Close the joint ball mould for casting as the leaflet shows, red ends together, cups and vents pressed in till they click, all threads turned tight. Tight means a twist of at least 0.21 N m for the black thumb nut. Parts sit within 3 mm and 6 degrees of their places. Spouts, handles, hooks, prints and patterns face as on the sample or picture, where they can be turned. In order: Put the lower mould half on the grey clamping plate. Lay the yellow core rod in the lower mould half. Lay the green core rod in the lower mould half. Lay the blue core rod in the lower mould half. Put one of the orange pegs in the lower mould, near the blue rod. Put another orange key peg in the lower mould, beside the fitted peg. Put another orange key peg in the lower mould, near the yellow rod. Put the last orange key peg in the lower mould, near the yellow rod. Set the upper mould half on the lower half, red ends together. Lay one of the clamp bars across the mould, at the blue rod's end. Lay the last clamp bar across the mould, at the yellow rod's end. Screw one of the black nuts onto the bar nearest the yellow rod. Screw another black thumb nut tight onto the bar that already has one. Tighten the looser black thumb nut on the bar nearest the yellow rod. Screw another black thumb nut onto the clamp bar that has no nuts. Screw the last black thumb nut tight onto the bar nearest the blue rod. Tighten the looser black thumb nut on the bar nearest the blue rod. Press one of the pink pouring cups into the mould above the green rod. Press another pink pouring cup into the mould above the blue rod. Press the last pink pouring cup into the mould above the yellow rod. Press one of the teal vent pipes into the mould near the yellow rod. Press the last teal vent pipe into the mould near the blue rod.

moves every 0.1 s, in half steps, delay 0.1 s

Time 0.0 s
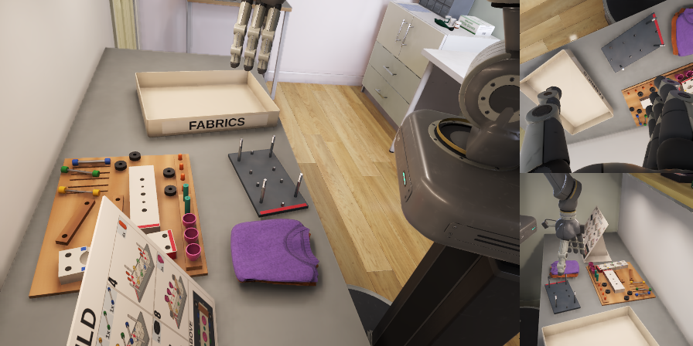C538 R509573456500600500476500403152t500408676i530590678m500590678r470590678e569455394

hold
B495500500
B485500500
B477500500
B480500500
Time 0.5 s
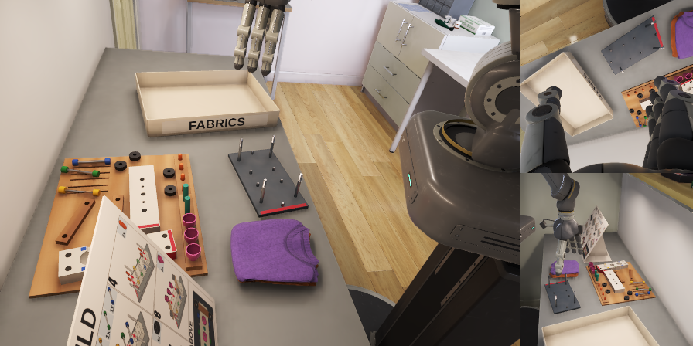C538 R512573455500600500476500403152t500408676i530590678m500590678r470590678e571455393

hold
hold
hold
hold
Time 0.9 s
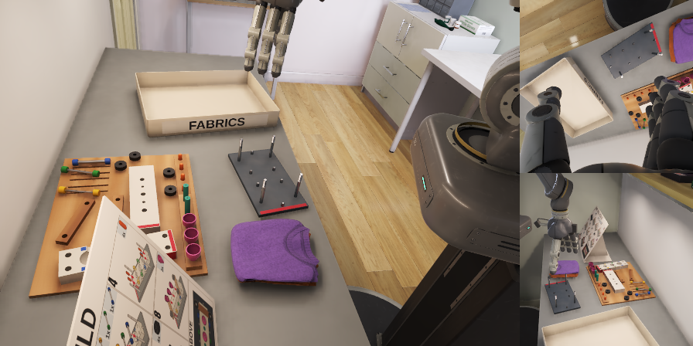C538 R516573454500600500476500403152t500408676i530590678m500590678r470590678e576455392

hold
hold
hold
R500506500e500506500
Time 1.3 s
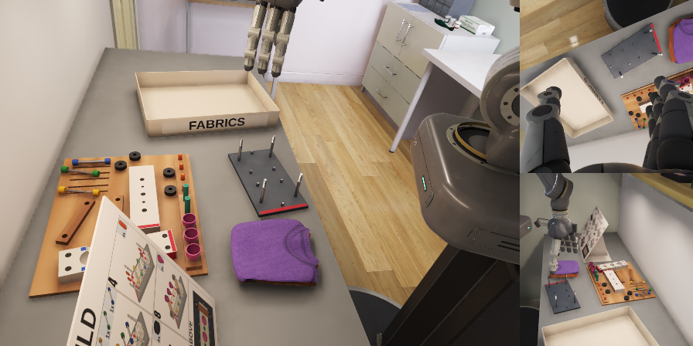C538 R516573454500600500476500403152t500408676i530590678m500590678r470590678e576455392

R500520500e500520500
R500532500e500534500
R500534500e502536499
R500524500e502526499
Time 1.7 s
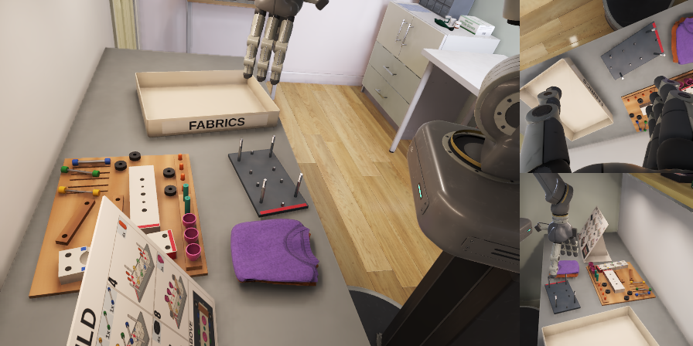C538 R516578454500600500476500403152t500408676i530590678m500590678r470590678e576459392

hold
hold
hold
Ri500504499r500504499
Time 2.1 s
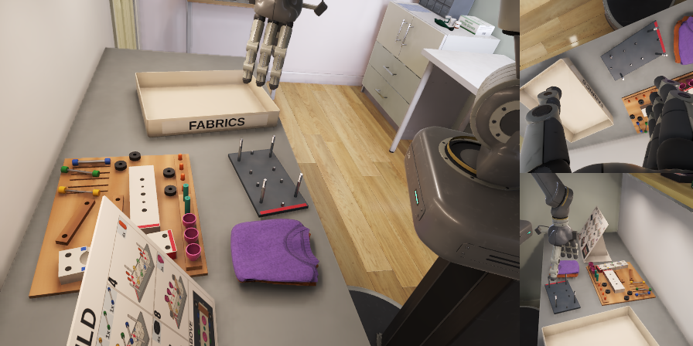C538 R516580454500600500476500403152t500408676i530590678m500590678r470590678e576463392

Ri500514494r500514494
Ri500522488r500522488
Ri500521488r500521488
Ri500516489r500516489
Ri500514489r500514489
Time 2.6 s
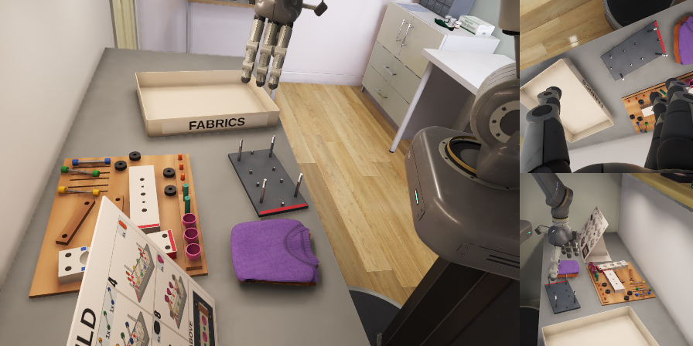C538 R516580454500600500476500403152t500407676i530609669m500590678r470609669e576462392

Ri500506495r500506495
hold
Rt500502500i500508493m500499500r500508493
R498498488500498500500t500510500m500490500
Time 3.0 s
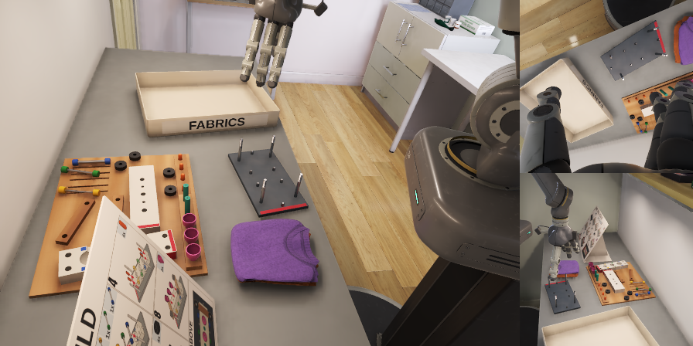C538 R516580454500600500476500403152t500407676i530618663m500590678r470618663e576463392

R492494473500496500500t500512500m500488500
R478496448500492500500t500511500m500489500
R463502426500488500500t500509499m500490499
R451510416500486500500t500508499m500489499
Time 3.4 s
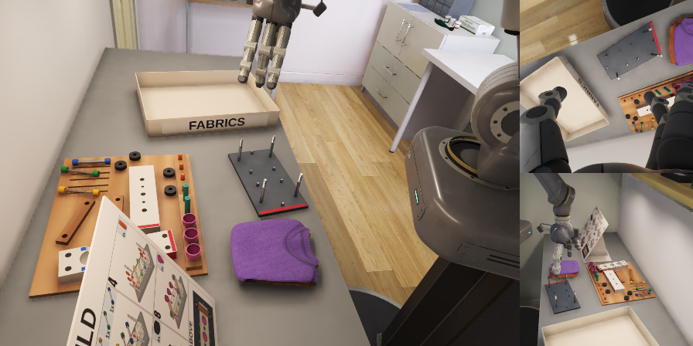C538 R514579448500600500480500402137t500418676i530622659m500578679r470622659e577462390

R439514414500486500500t500507499i500502498m500489499r500502498
R431518419500484500500t500506500m500488500
R427520425500484500500t500507500m500487500
R424522428498486501500t500508500m500487500
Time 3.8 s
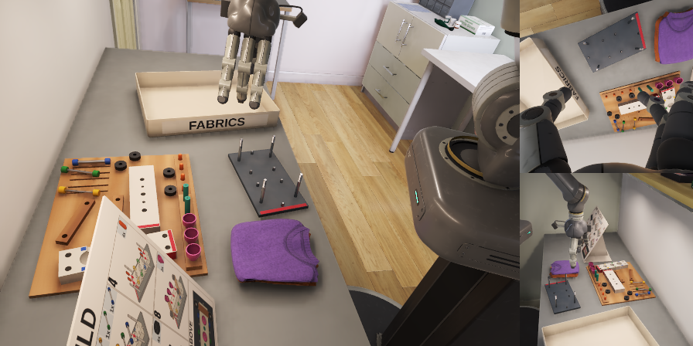C538 R501582429500600500491501400116t500427676i530622659m500566678r470622659e574462386

R422524431498486501500t500509500m500488500
R421524432500484500500t500509500m500489500
R421526432501484502500t500509500m500495500
R424528430499486503500t500509500m500496500
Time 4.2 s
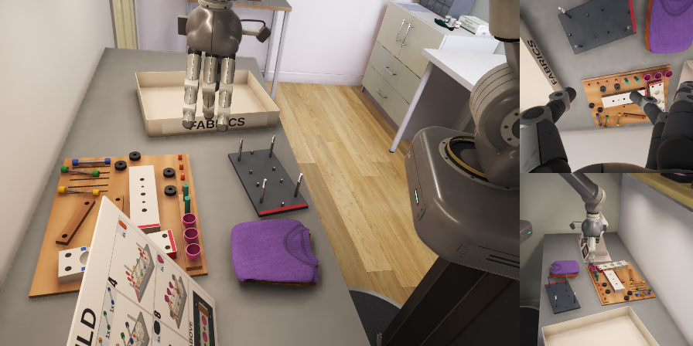C538 R483587413501600500503500400093t500435676i530622660m500551678r470622660e562467385

R426530430499486503500t500510500
R428534429501486502500t500510500
R433536425501484502500t500504500e446536476
R442538420498486501500t500510499i500501499m500480497r500501499e451536472
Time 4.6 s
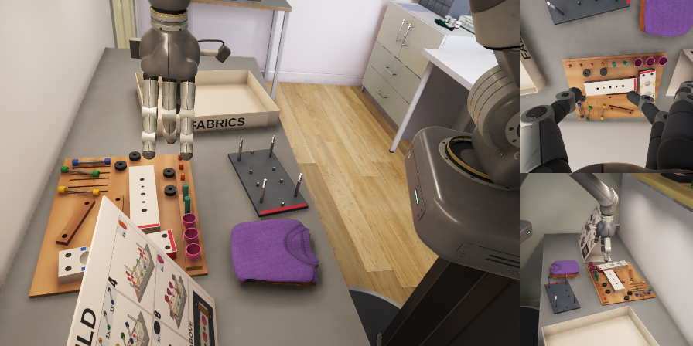C538 R467594398501600500514500401079t500445676i530622660m500548678r470622660e550474382

R449540417498486501500t500504500i500503497m500499500r500503497
R457544416501486502500t500509499i500502498m500487498r500502498
R467548412501486502500t500501500i500505496m500509501r500505496
R479552410499486503500m500507501
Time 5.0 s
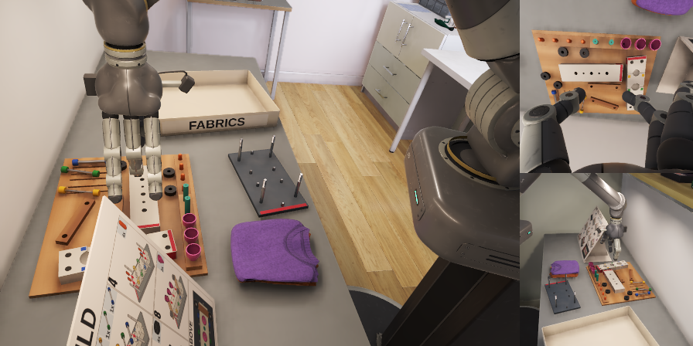C538 R455604379501600500524500403065t500452676i530621660m500540677r470621660e539483376

R488556413499488503500i500504496r500504496
R497560420501490502500i500501499r500501499
R503564428501490502500
R506562448498494501500
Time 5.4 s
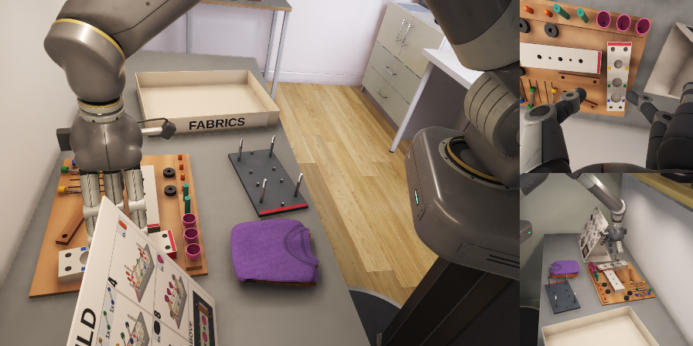C538 R452616360501600501533500406070t500452676i530625657m500546678r470625657e532490368

R506554470498496501500
R503542486
R502528495
R500514500
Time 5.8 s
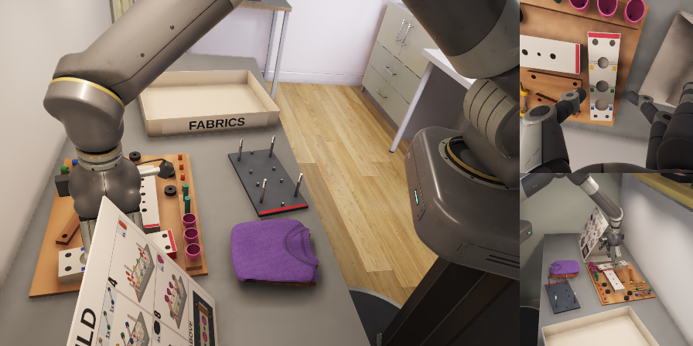C538 R453628352501600500537500407071t500452676i530625657m500546678r470625657e527496365

hold
hold
hold
R501516504
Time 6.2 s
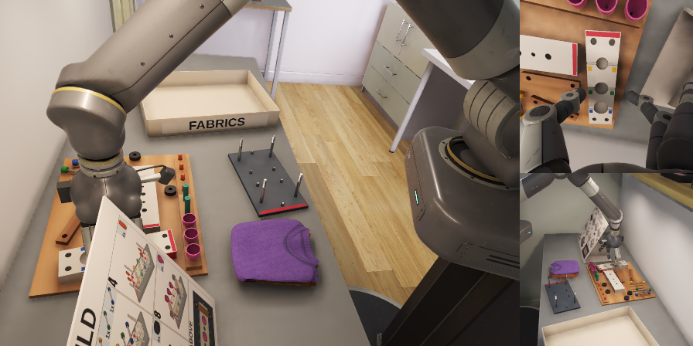C538 R453630352500600500537500407071t500452676i530625657m500546678r470625657e527497365

R500530506
R500532504
R500520500
R504510494
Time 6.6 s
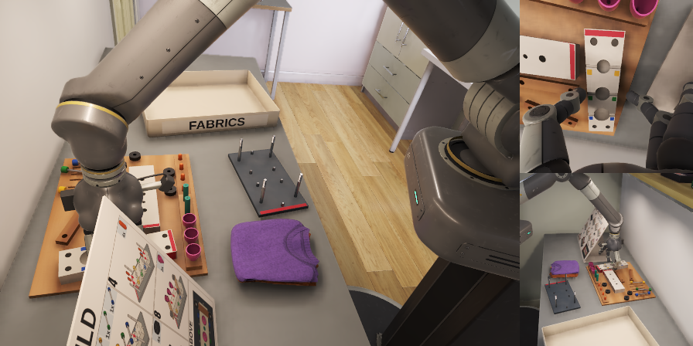C538 R453636352500600500537500407071t500452676i530625657m500546678r470625657e525500365

R505502490
R506500487
R506500487
R506500487
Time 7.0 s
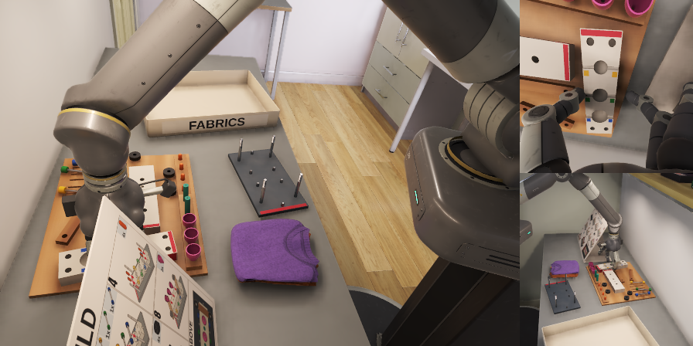C538 R454637351500600500537500407073t500450676i530625657m500546678r470625657e525500364

R506500487
R503494490
R500488496t500503500
R500482500t500504500e509488495
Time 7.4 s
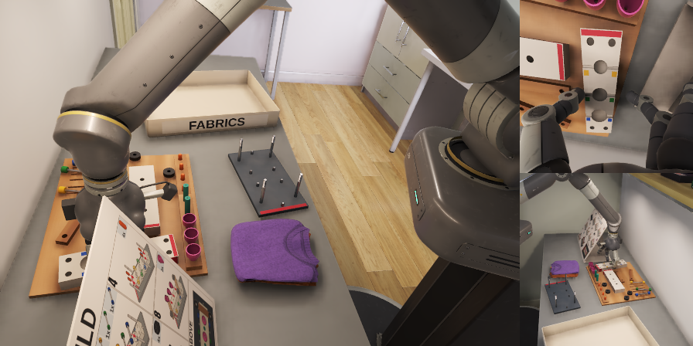C538 R454636349500600500537500407073t500449676i530625657m500546678r470625657e525500363

R501480502
R500484500t500501500
R500490500t500499500
Rt500499500
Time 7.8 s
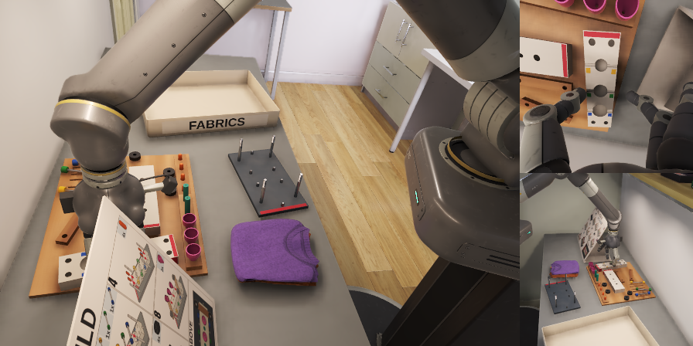C538 R454632349500600500537500407071t500452676i530625657m500546678r470625657e527497362

hold
hold
R500484500t500505493m500495493
R498468501
R490478508497500499500t500504493m500496493
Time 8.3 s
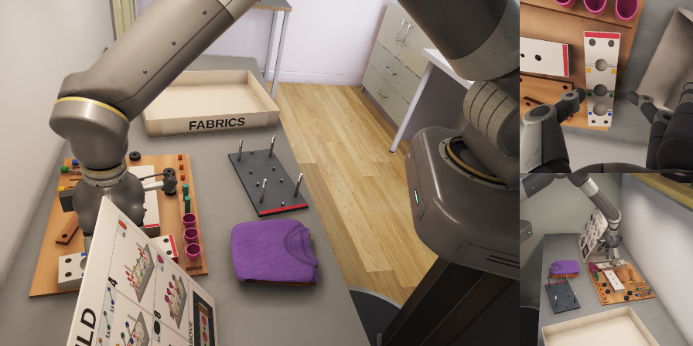C538 R454631349500600500537500407069t500453675i530625657m500545677r470625657e527496362

R480498514495500498500t500507498i500497502m500490498r500497502
R485514510t500500498i500500499m500500498r500500499
R494516502t500505499i500498502m500492498r500498502
R502510499t500509498i500495504m500486496r500495504
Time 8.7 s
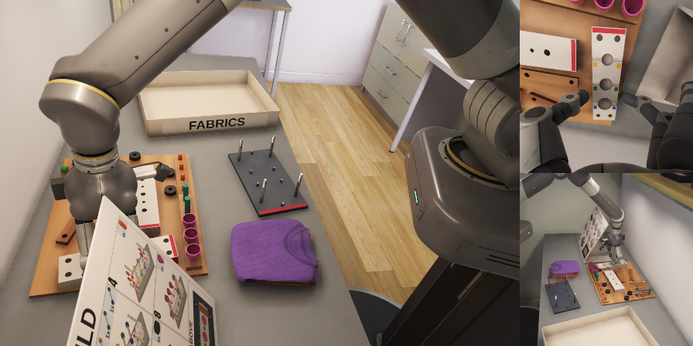C538 R451629351501600498537497407054t500459669i530622659m500536671r470622659e526497365

Rt500497500i500501499m500504500r500501499
Rt500495500
hold
hold
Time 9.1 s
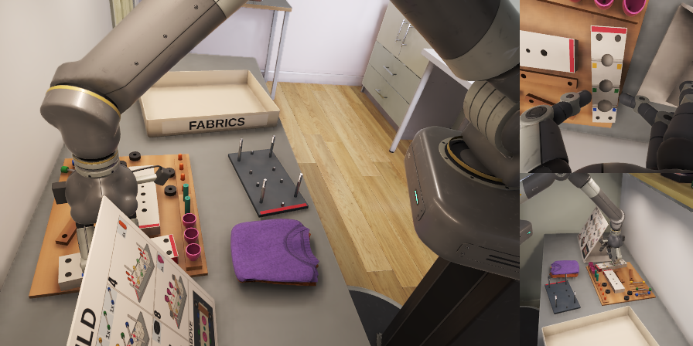C538 R452630350501600498537498407051t500461667i530622659m500535669r470622659e526498365

R498514501
R498530501
R500540500
R500540500
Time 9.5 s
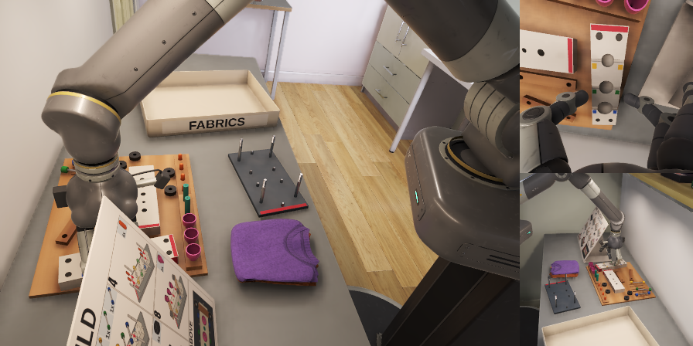C538 R451634350501600498537498407060t500457668i530624657m500541670r470624657e525500365

R500530500
R500518500
R500506500
hold
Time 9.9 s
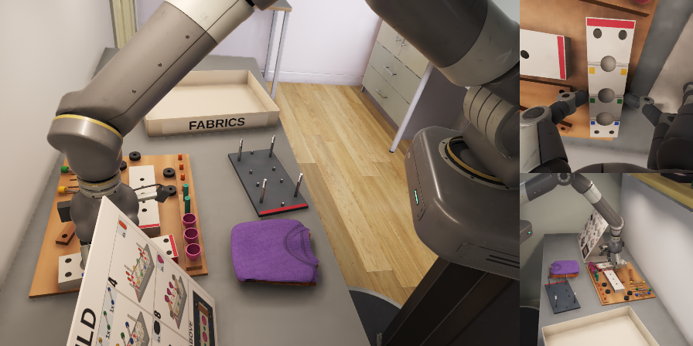C538 R451640350501600498537498407060t500457668i530624657m500541670r470624657e522504365

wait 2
Rt500505495m500495493
Rt500506490
Rm500496493
Rt500503496m500500501
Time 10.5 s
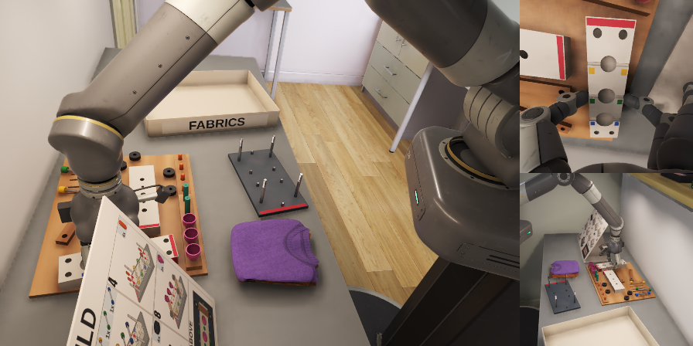C538 R451640350501600498537498407054t500460665i530624657m500537665r470624657e522504365

Rt500509502i500498502m500483497r500498502
Rt500519499i500496504m500466488r500495504
Rt500528493i500493506m500455476r500493506
Ri500492506m500457477r500492506
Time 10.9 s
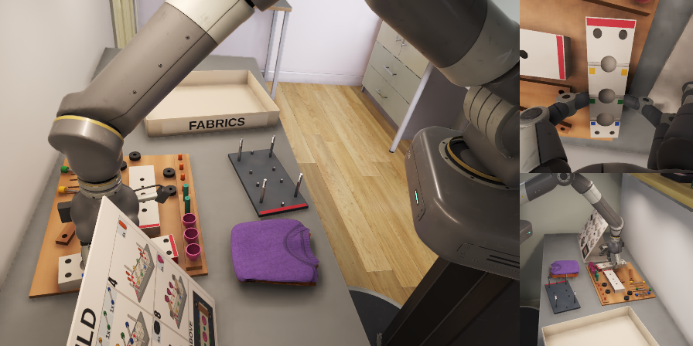C538 R451640350501600498537498407050t500462662i530623658m500535665r470623658e522504365

R501492502t500528487i500492506m500459475r500492506
R500476500i500492506r500492506
R506454511498506501500t500528486i500492505r500492505
R517432528498514501500i500492505r500492505
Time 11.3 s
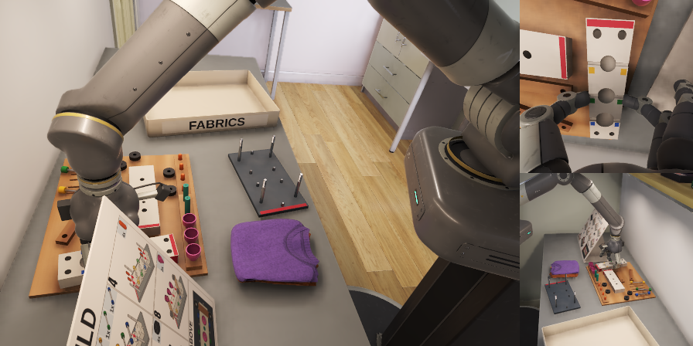C538 R451638350501600498537498407048t500462664i530614665m500534664r470614665e523503365

R534430549500526500500i500492505r500492505
R547444568500536500500i500492505r500493504
R557462581499542498500i500492504r500493504e545448522
R561472586499544498500i500491504r500493504
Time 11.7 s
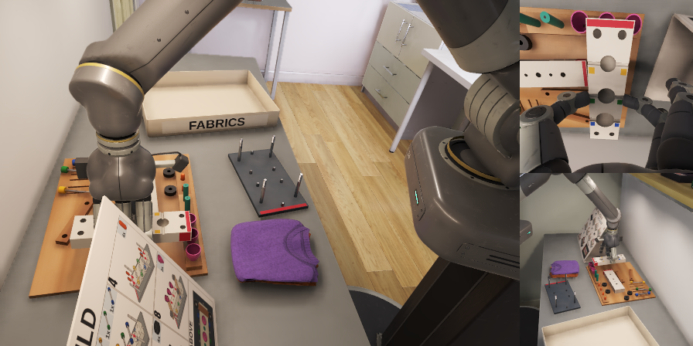C538 R458625360499600497519498402048t500463663i530605671m500534664r470605671e532490370

R564478585499546498500i500492504r500494503
R565482582501546497500r500494503
R567486581501546497500
R569488581499546498500
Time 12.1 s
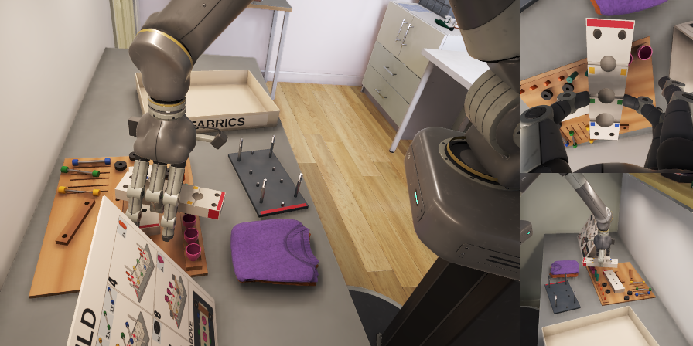C538 R472620379499600497484497401048t500463663i530595676m500534664r470597675e542480375

R571490580500546500500
R574492577502546499500
R576494576501546497500
R575496574499546498500
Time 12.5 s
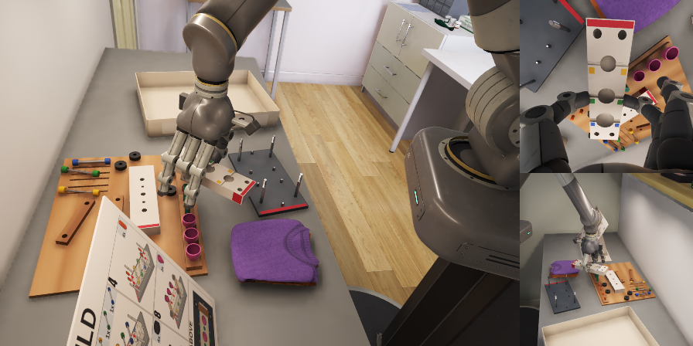C538 R488618397498600498450497414048t500463663i530594676m500534664r470595676e550474380

R579498573499546498500
R580500570501546497500e524486512
R581504567502546499500e522488513
R583508567500544500500e520492520
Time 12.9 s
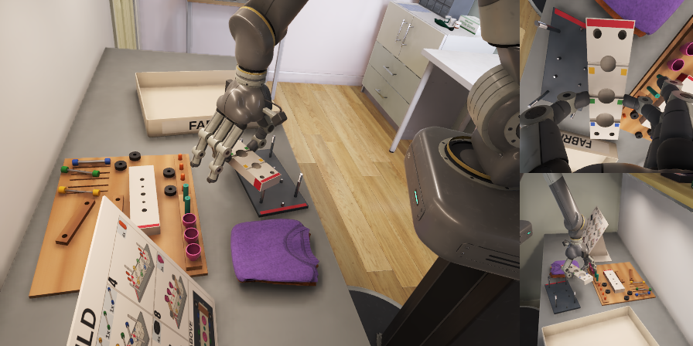C538 R505618413498600498422497437048t500463663i530594676m500534664r470595676e557470384

R571522558500538500500e506502528
R549546539501526497500e483518534
R526562518501514497500e466530534
R508560505e463534531
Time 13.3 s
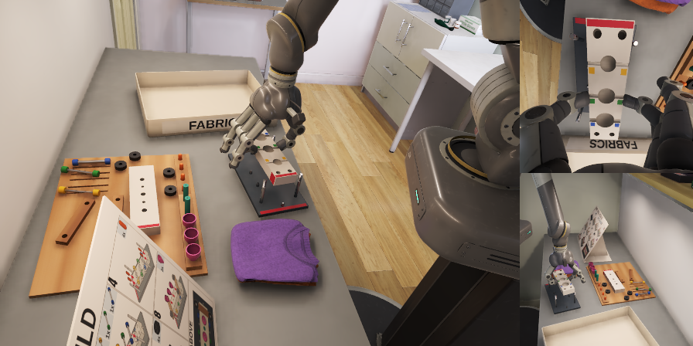C538 R521624426497600499408497462048t500463663i530594676m500534664r470595676e559470391

R503546501e471528524
R500530500e480518516
R499514498e491510510
Re499502503
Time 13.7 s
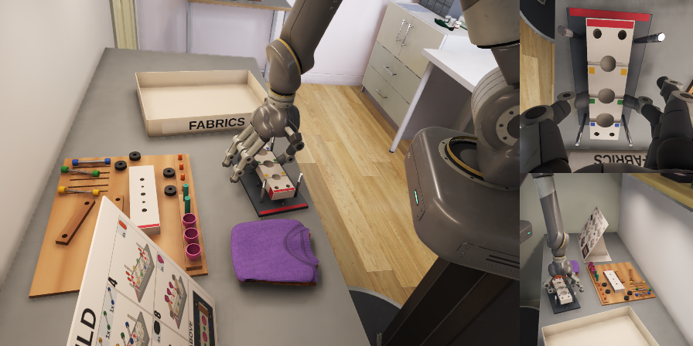C538 R522635426498600499407498464048t500463663i530594676m500534664r470595676e552476396

hold
R500498500
hold
hold
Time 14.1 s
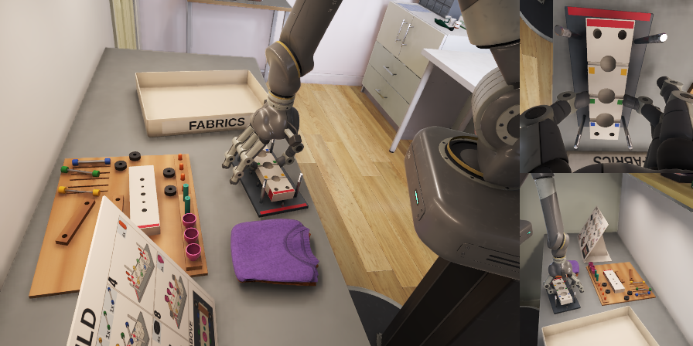C538 R522636426498600499407498464048t500463663i530594676m500534664r470595676e552477397

hold
R500500500497502499500
R501502502497502497500
R501506502496500495500
R500508500496500495500
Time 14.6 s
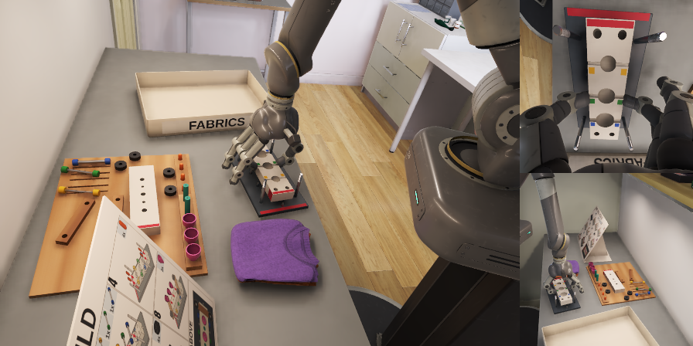C538 R522636426499600498407498465048t500463663i530594676m500534664r470595676e551477397

R500512500
R500516500
R502514499
R500506500
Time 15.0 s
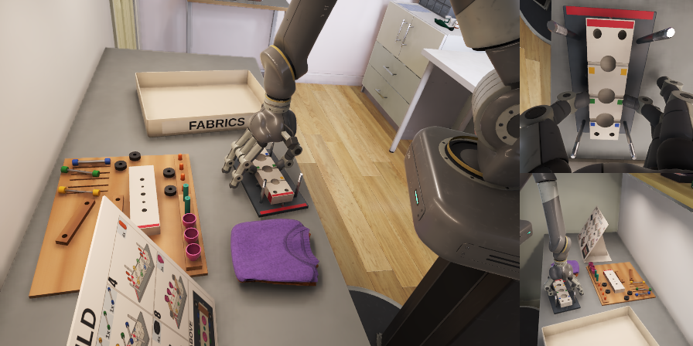C538 R522639426501600496406500465048t500463663i530594676m500534664r470595676e548480399

R500502500
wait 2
Rt500521492m500467484
Rt500507498m500487496
R502498499t500499501m500500502
Rt500498503m500501504
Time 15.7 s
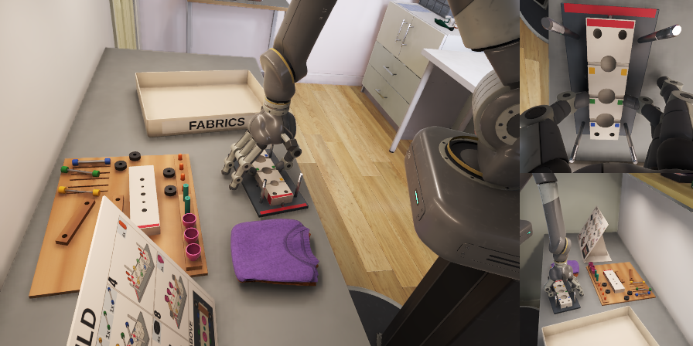C538 R522640427501600496406500465049t500463663i530594676m500535664r470595676e548480400

R500498500t500497505m500502506
R500496500t500496508m500502508
R500486500t500489512i500515492m500512512r500514493
R499470498t500483509i500517491m500518509r500517491
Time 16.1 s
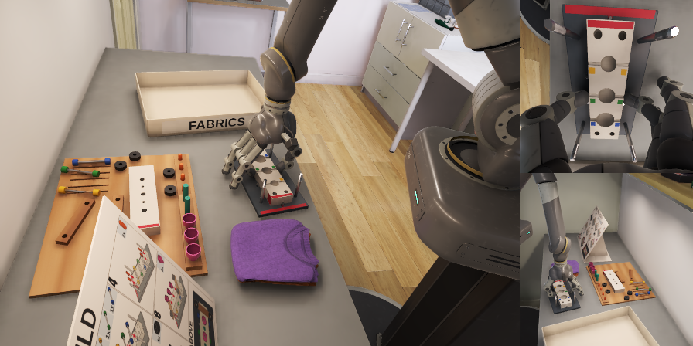C538 R522640426501600496406500465057t500459668i530594676m500539670r470595676e548480399

R493442494500504500500t500486505i500517490m500515505r500517490
R484420487500508500500i500516489m500508500r500516489
R467418470500512500500t500496499i500514490r500514490
R449430455501518502500i500511492r500511492
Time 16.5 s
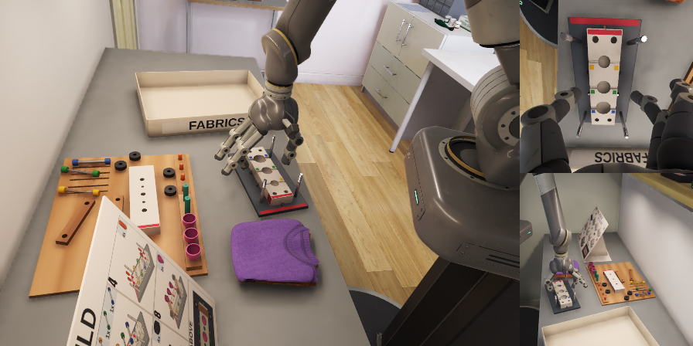C538 R520628425500600496406499467090t500443677i530613666m500555679r470613666e555473392

R434450444501524502500t500499499i500506495
R427466438501528502500m500501500r500502498e492496441
R424484435501530504500i500501499
R421498432501530504500i500503497
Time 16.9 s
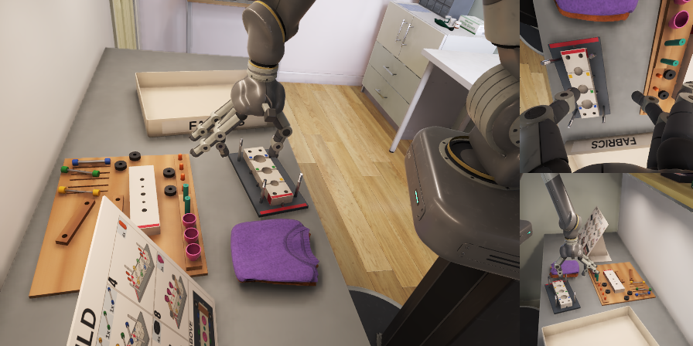C538 R507616414498600497401498484092t500441676i530622659m500556678r470624658e558469379

R423516433501528504500
R429532437501526504500
R439548446501524504500
R452558458501518504500
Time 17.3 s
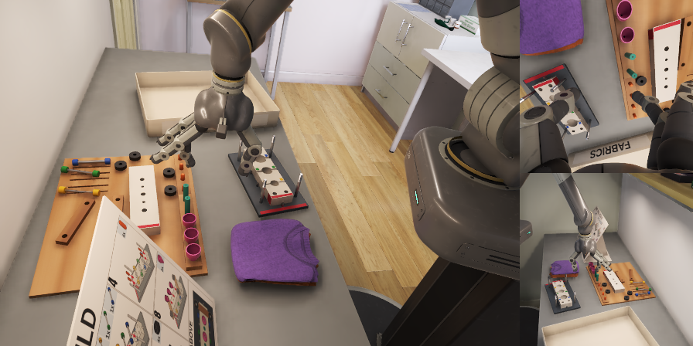C538 R490619399496600500400496507093t500441676i530622659m500557678r470625657e549474369

R471558475501510502500
R487552488501506502500
R495536498
R500522500
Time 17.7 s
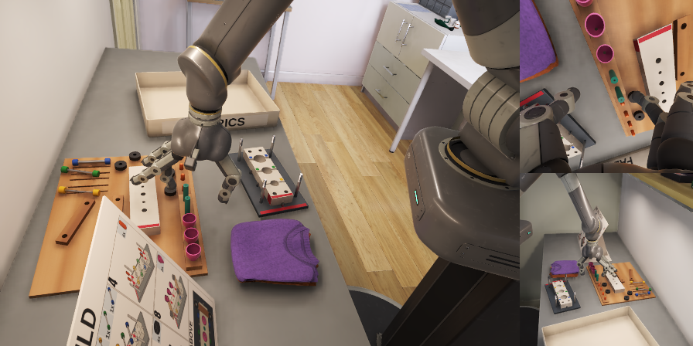C538 R482631392495600501402495517093t500441676i530622659m500557678r470625657e539483364

R502510499
hold
hold
hold
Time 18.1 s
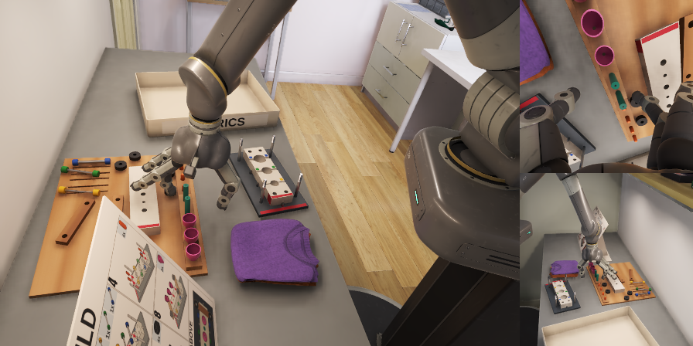C538 R482634392494600501402494517093t500441676i530622659m500557678r470625657e537484365

R501514502
R501526502498498501500
R501528502
R500520500
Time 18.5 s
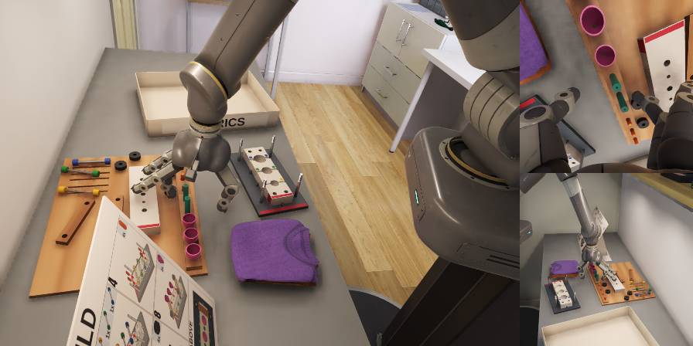C538 R483637392494600501402494516093t500441676i530622659m500557678r470625657e536486367

R504508500
R509502501
R514500503
R519500506
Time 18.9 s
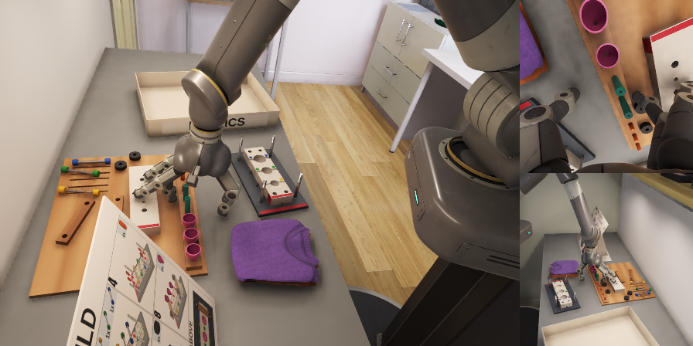C538 R483640393494600500402494516093t500441676i530622659m500557678r470625657e535487368

R524500506
R529500508m500496500
R530500510m500491500
R529500508m500487500
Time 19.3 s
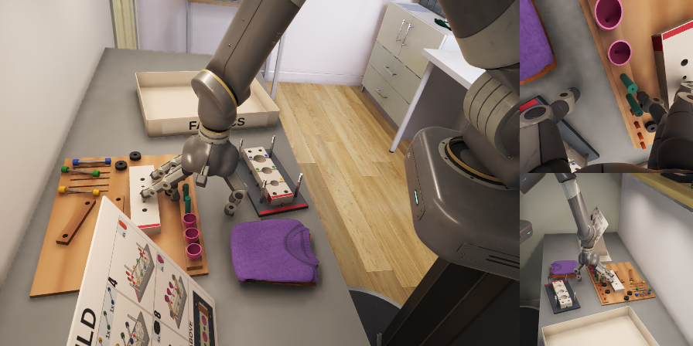C538 R487639393493600500401493515102t500441676i530622659m500567678r470625657e536485370

R521502505m500485500
R517502504m500483501
R511504502m500480501
R504506500m500480501
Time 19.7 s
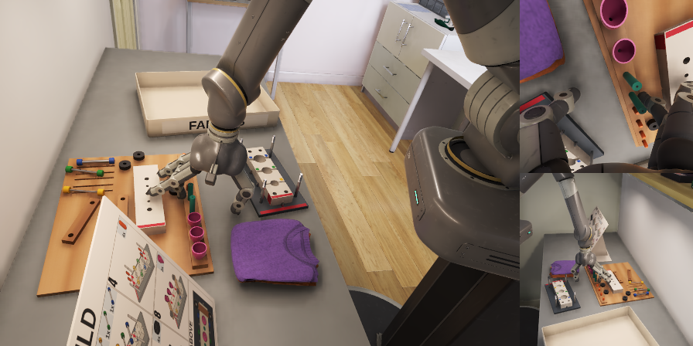C538 R491639394492600501401492515102t500441676i530622659m500566677r470625657e538483372

R497504499m500479501
R497500497m500479501
Rm500480500
Rm500482500
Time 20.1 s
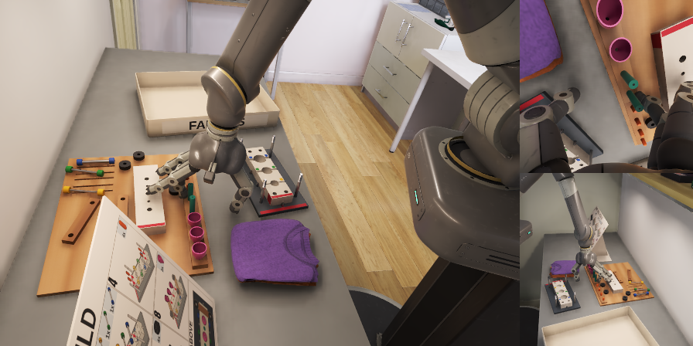C538 R489638395492600501402492516095t500441676i530622659m500559678r470625657e538483371

Rm500482500
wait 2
R510508498
R513510499
R519512499m500482499
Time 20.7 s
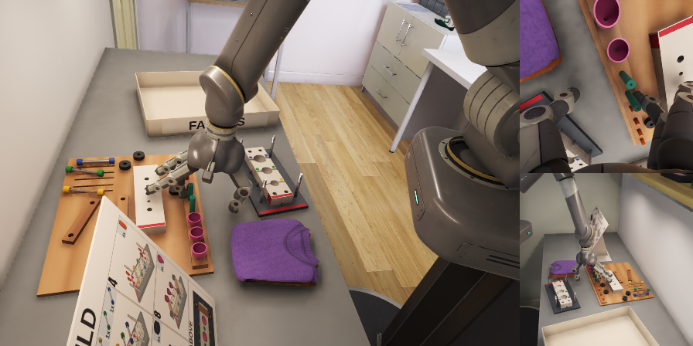C538 R489638395492600501402492516094t500441676i530622659m500558678r470625657e538483371

R524512502
R529510504m500479499
R533508507m500476500
R533508507m500475500
